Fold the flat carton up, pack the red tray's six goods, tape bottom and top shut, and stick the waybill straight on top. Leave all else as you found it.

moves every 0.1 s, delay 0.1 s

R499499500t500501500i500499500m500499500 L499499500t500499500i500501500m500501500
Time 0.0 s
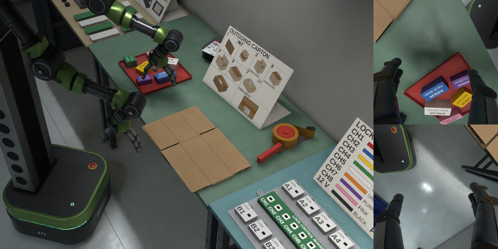C544 R437854592500600500597500475126t500425646i512574647m488574647e375766608 L469854696500600500403500525126t500575645i512426647m488426647e410761712

R502498499499496495500t500509500i500491500m500491500 L501500500499500495500t500491500i500509500m500509500
R507496498499491488500t500512500i500488500m500488500 L505502501498499488500t500488500i500512500m500512500
R512492497497483479500t500511500i500489500m500489500 L506500502496498482500t500489500i500511500m500511500
R515486496495477473500t500510499i500490499m500490499 L505494504495498478500t500489500i500511500m500511500
R515479496493473470500t500511500i500489500m500489500 L502486506495498477500t500489500i500511500m500511500
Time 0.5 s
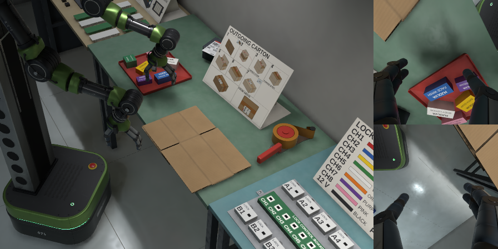C544 R441852591519598499598481490104t500439646i512559647m488559647e366770610 L472854696516599497404516523104t500561646i512440647m488440647e400767715

R514474496491471470500t500511500i500489500m500489500 L498480507496498478500t500489500i500511500m500511500
R513471497489470471500t500512500i500488500m500488500 L495476508496498479500t500489500i500511500m500511500
R512469497487469472500t500511500i500489500m500489500 L494474507496498479500t500489500i500511500m500511500
R511466498485469473500t500511500i500489500m500489500 L493473508496497478500t500489500i500511500m500511500
R510464498483469473500t500511500i500488500m500488500 L493471508495497477500t500489500i500511500m500511500
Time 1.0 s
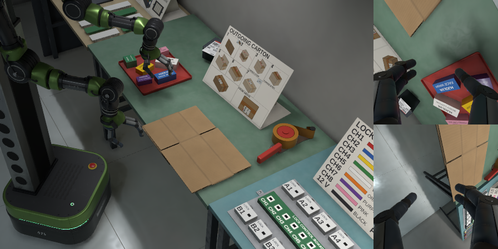C544 R447840590556583501577447535070t500456646i512543647m488543647e346775615 L471844699545589491413546518070t500544646i512457647m488457647e378774721

R507464499482472475500t500512500i500488500m500488500 L492471508495498478500t500489500i500512500m500512500
R505466500482475478500t500511500i500489500m500489500 L492473507496498481500t500488500i500512500m500512500
R503474500486482484500t500509498i500493499m500493499 L493479505497499486500t500495499i500504499m500504499
Rt500503500i500497500m500497500 Lt500483495i500513497m500513497
R501494500496496496500t500510498i500492499m500492499 Lt500495499i500504499m500504499
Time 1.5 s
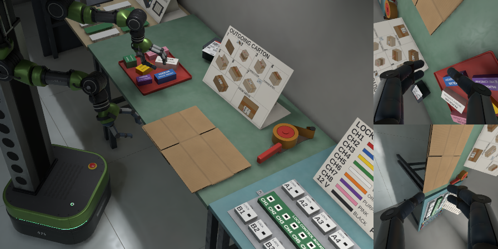C544 R450827589575565507545441568042t500471645i512529646m488529646e333776618 L469834702565575488426566513041t500529645i512471646m488471646e362776725

Rt500518495i500486497m500486497 Lt500486497i500511498m500511498
Rt500505499i500496499m500496499 Lt500506502i500497501m500497501
Rt500493502i500505501m500505501 Lt500506502
Ri500508502m500508502
hold
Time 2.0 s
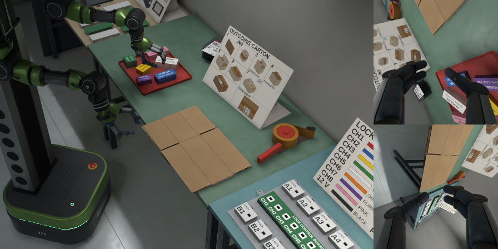C544 R451827589576565507543442569035t500474645i512526646m488526646e332776619 L469834702566574488427567513038t500528645i512473646m488473646e361776725

R497499500 L498499501
L498499501
R498499500
hold
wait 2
B501496503
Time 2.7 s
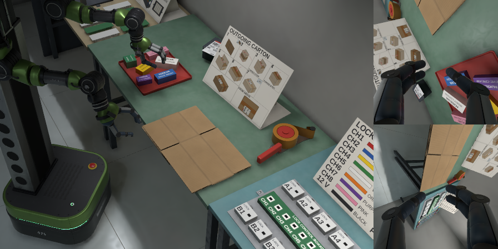C544 R450827589576565507544442569039t500471646i512528647m488528647e332776619 L469834702566574488427567513039t500529646i512472646m488472646e361776725

B501490507
B502483512
B503476516
B505469521
B506463525
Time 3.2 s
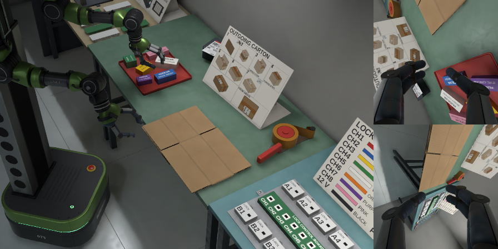C544 R453827587576565509541442571039t500471646i512528647m488528647e334776609 L467834700566574490426567510039t500529646i512472646m488472646e358776716

B506458529
B507453533
B508448536
B509443539
B510440541
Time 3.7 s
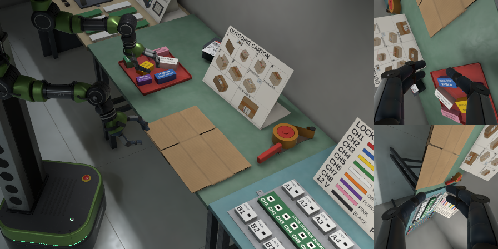C544 R461827577574565518532442575039t500471646i512528647m488528647e340776583 L461834691567574499426567501039t500529646i512472646m488472646e351776693

B511437544
B511434546
B511432547
B512431547
B512431548
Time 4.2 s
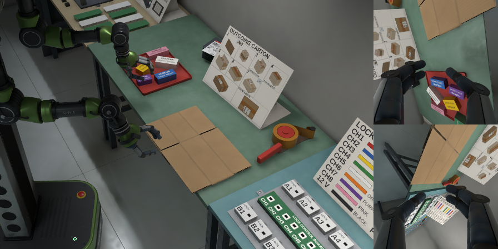C544 R474827564570565531519442579039t500471646i512528647m488528647e355776550 L456834677566574510426567489039t500529646i512472646m488472646e346776660

B512431548
B511432547
B511434546
B511436544
B510439542
